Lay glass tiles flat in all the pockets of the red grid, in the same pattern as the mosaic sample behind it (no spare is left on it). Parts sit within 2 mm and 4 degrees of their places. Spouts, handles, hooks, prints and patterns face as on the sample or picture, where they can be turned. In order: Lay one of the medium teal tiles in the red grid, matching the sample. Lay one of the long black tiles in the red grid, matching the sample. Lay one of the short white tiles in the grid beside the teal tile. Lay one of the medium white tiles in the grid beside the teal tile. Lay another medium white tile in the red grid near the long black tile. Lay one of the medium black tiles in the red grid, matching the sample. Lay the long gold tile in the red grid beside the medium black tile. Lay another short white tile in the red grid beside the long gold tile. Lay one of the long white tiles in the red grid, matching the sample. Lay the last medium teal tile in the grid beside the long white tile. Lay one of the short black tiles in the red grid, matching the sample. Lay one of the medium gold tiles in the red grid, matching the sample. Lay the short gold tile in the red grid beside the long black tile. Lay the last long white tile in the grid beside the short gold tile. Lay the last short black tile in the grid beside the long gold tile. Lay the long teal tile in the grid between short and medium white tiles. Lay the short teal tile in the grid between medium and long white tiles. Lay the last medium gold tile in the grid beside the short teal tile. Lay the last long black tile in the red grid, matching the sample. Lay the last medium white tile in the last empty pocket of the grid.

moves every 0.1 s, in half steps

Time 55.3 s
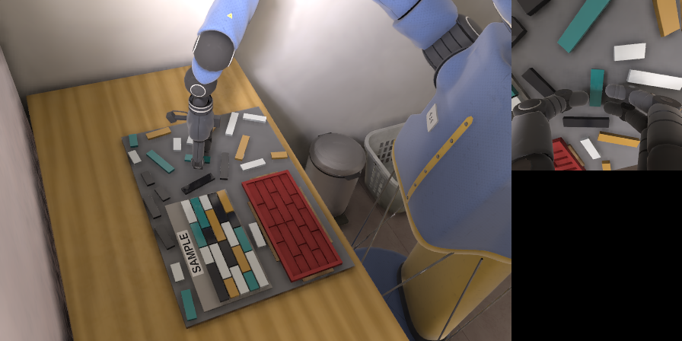C549 R485749473500600500504500600024t500476659i515523660m485523660e530610558

R502508499
R502506499
R502506499e492522506
R502506499e490530512
R501504498e492530514
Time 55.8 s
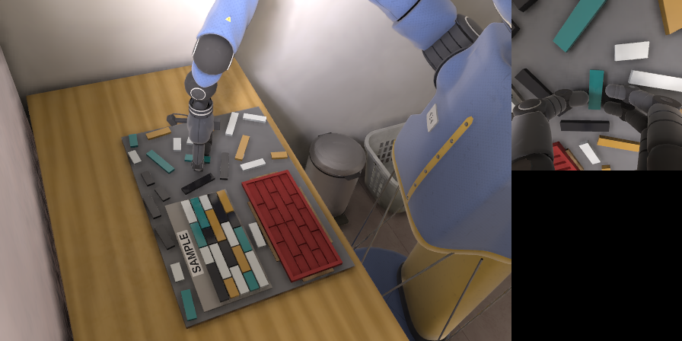C549 R485752473500600500504500600024t500476659i515523660m485523660e528614560

R501502496e493524510
R503500497e494516505
R503500497
R502502499
R502502499
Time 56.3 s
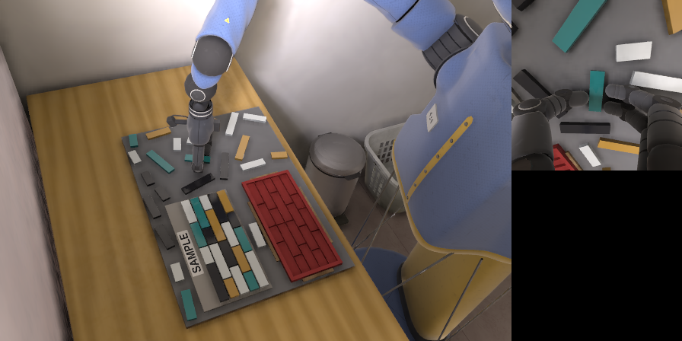C549 R485753473500600500504500600024t500476659i515522660m485522660e527617561

R502498499
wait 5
R502494499t500500499
R501490498t500504500i500496500m500495500
Rt500505500i500495500
R503494497i500495500m500495500
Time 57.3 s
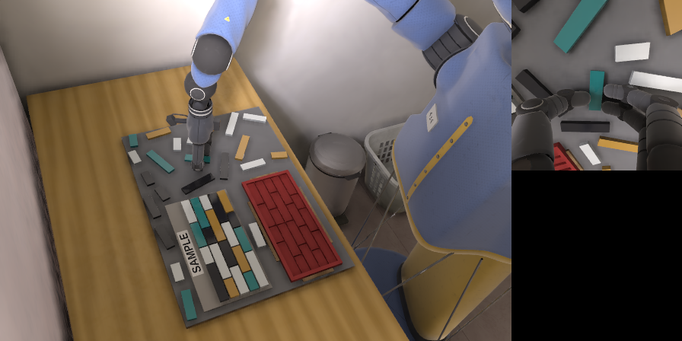C549 R485752473500600500504500600017t500480659i515519660m485519660e528616561

Rt500504500i500495500m500495500
Rt500503500i500495500m500495500
Rt500499499i500499499m500499499
Rt500501498i500498498m500498498
Rt500503497m500498498
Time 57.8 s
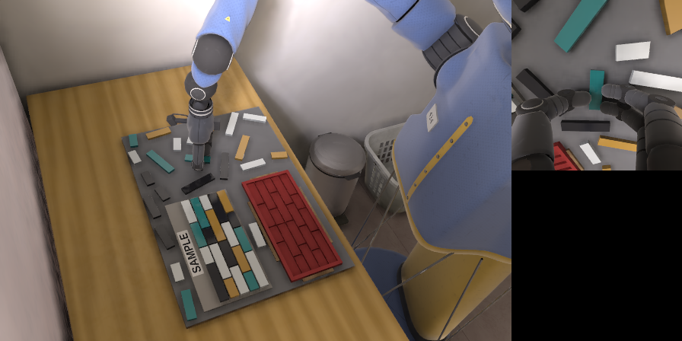C549 R485752473500600500504500600014t500480659i515516660m485516660e528616561

Rt500505498i500497499m500497499
Rt500505498
hold
hold
R501490498m500496498
R502480499
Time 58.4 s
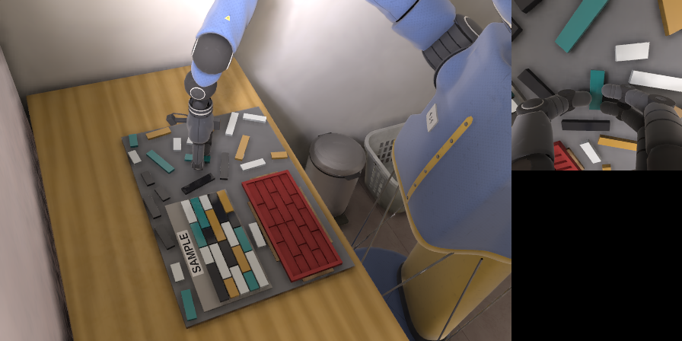C549 R485751473500600500504500600014t500480659i515517660m485517660e528616561

R510470493500504500500
R520464483500510500500
R530466467502520501500
R542474456502528501500
R551482448500534500500
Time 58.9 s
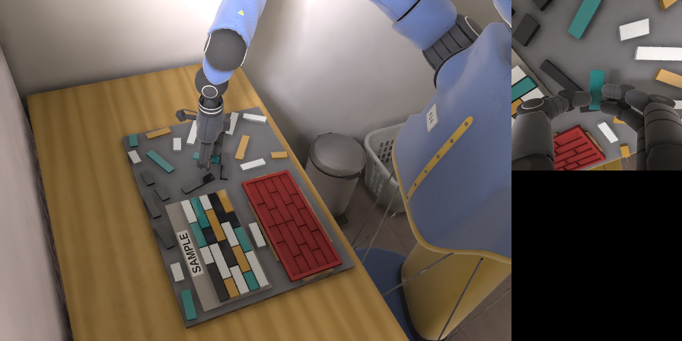C549 R491743467500600500518500598014t500480659i515517660m485517660e529612559

R554488445500536500500e489500474
R558492444500538500500e487500467
R558494444500538500500
R559496442500538500500
R556498443501538498500
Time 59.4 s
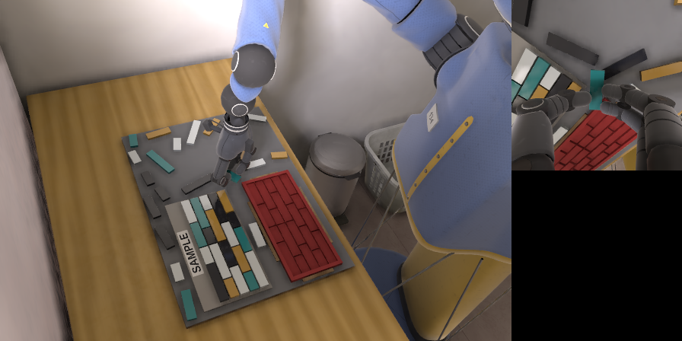C549 R508742450499600500555500584014t500480659i515517660m485517660e525612549

R556498443501538498500
R558498444500538500500
R558500444500538500500e486506456
R557500442498538499500e487506452
R554504445498536499500
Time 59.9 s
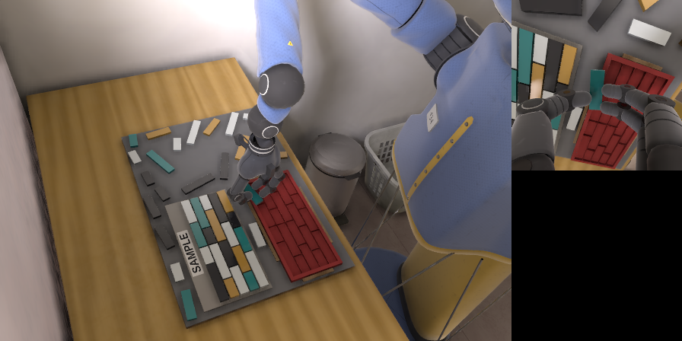C549 R523742435499600500581501559014t500480659i515517660m485517660e521613536

R550510450500534500500
R543514458500528500500
R532514468501520498500
R520512481501512498500
R512506489498506499500
